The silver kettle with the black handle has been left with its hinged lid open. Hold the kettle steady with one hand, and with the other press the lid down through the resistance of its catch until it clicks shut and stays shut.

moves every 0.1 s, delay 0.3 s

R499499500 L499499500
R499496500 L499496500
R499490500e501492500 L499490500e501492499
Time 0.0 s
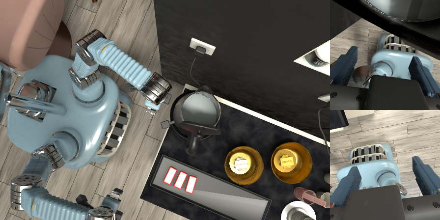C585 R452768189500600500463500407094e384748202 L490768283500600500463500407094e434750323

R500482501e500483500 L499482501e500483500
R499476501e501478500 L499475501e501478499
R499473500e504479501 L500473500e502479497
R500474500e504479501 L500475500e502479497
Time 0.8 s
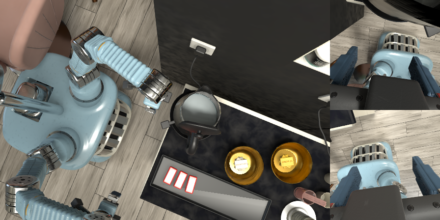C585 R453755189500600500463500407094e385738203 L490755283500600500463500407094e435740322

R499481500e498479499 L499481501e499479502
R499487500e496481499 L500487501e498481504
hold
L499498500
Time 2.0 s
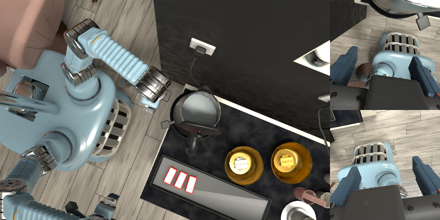C585 R454744190505600501466503406094e382724202 L490743282505600503460505408094e433725323

R520497515502490483500 L498483490509510484500
R520497515502490484500 L499483489509509485500
R520496515502491484500 L499483489508509485500
R520496515502491484500 L499482489508509484500
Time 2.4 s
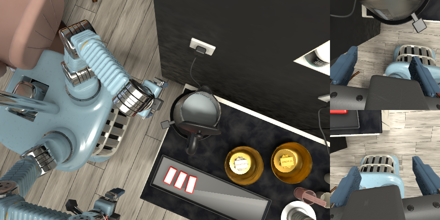C585 R462744195526596506481511402094e376724200 L490738278528595514452526416094e429724322

R520496516502490484500 L499482489508509484500
R519496515502490483500 L499481488509509484500
R519496515502490483472 L499482488509509484460
R519495515502490484500 L499481487508510484460
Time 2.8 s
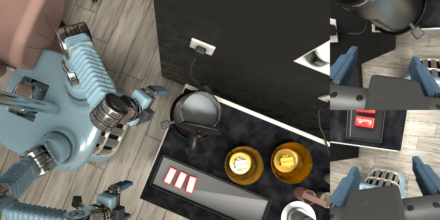C585 R471743201546588514498517401094e371724198 L490731273551584520450547428094e426723321

R520495517503490484500 L500481488508510485466
R519496517503490484500 L500481488509509485500
R519496516502490483500 L500481487509509484500
R518496515502491484500 L500480487508509484500
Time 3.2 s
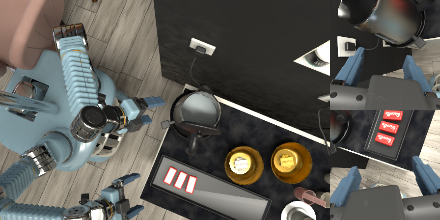C585 R479742208562575525517519403087e367725196 L490723268571567521454567442057e424723321

R518496516502491484500 L501480487508509484500
R518496516502490484500 L502480486509509484500
R518496516502490483500 L502480486509509484500
R518496516503490484500 L502480486508509485500
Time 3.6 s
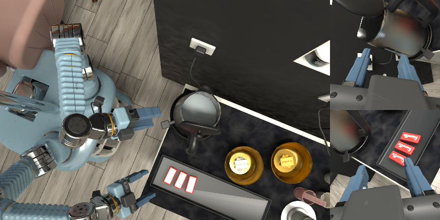C585 R486741214572560535532516407066e366725195 L490716263585549519463582456052e422722321

R517496516503490484500 L502480487508510485500
R516497515502491484500 L503482487509510484500
R513497513502491484500 L504484488508509484500
R510496509502493487500 L503487491507507487500
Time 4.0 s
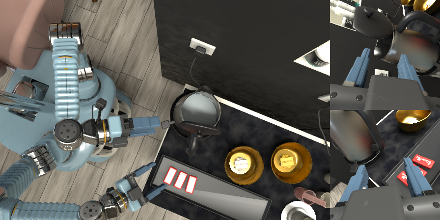C585 R494740221577541548549511413066e369725196 L492708256596527512478593471052e421722322

R507496507501494489500 L502489494505506490500
R503497505
L500497499
hold
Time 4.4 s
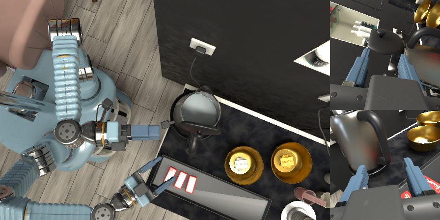C585 R500739226578522559560501420066e374725197 L494702251600504501496599485052e420722326

hold
L499499501
hold
R499498501 L499498502
hold
R498498502
